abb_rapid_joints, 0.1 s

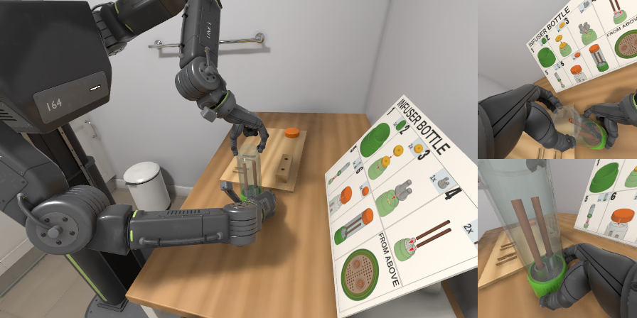R joints 33 6 -32 54 81 -60 -20, 516 40 18, -46 61 -65, 80 60 0, 56, tips 13 3 104, 20 72 105, 6 71 106, -9 36 47, -19 36 42. L joints 112 9 -131 106 68 -69 128, 514 47 183, -1 0 -100, -90 -44 0, 48, tips 13 -3 104, 20 -63 106, 5 -64 106, -8 -34 55, -18 -33 50. Torso joints 784. Base. Camera 621 -419 471, -24 80 -55, 97 23 -8
T_ROB_R: MoveAbsJ [32.5,6.1,-32.5,53.9,81.0,-59.7,-19.8], vmax, fine, tool0;
T_ROB_R: g_MoveTo 56.0;
T_ROB_R: Set_thumb [12.5,3.3,104.5];
T_ROB_R: Set_index [19.8,72.3,105.3];
T_ROB_R: Set_middle [5.6,71.4,105.5];
T_ROB_R: Set_ring [-8.8,36.3,46.7];
T_ROB_R: Set_little [-18.6,35.6,42.5];
T_ROB_L: MoveAbsJ [112.1,9.4,-131.0,105.6,68.0,-68.6,128.2], vmax, fine, tool0;
T_ROB_L: g_MoveTo 47.8;
T_ROB_L: Set_thumb [13.4,-2.9,104.4];
T_ROB_L: Set_index [19.9,-62.9,105.8];
T_ROB_L: Set_middle [5.2,-63.8,105.9];
T_ROB_L: Set_ring [-8.4,-33.7,55.3];
T_ROB_L: Set_little [-17.9,-32.6,49.9];
Set_torso [784.5];
Set_base [0.0,0.0,0.0];

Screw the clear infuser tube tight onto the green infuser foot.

T_ROB_R: MoveAbsJ [32.7,6.0,-32.5,53.7,81.0,-59.7,-19.8], vmax, fine, tool0;
T_ROB_R: g_MoveTo 41.4;
T_ROB_R: Set_thumb [15.3,37.5,98.5];
T_ROB_R: Set_index [18.7,55.1,103.5];
T_ROB_R: Set_middle [5.0,56.3,102.9];
T_ROB_R: Set_ring [-9.1,35.7,46.5];
T_ROB_R: Set_little [-18.2,35.6,42.4];
T_ROB_L: MoveAbsJ [109.9,23.2,-129.7,112.6,50.0,-49.8,98.5], vmax, fine, tool0;
T_ROB_L: g_MoveTo 30.9;
T_ROB_L: Set_thumb [13.4,-29.9,101.4];
T_ROB_L: Set_index [18.9,-48.9,102.8];
T_ROB_L: Set_middle [5.2,-51.8,101.9];
T_ROB_L: Set_ring [-8.4,-33.7,53.4];
T_ROB_L: Set_little [-17.9,-32.6,47.9];
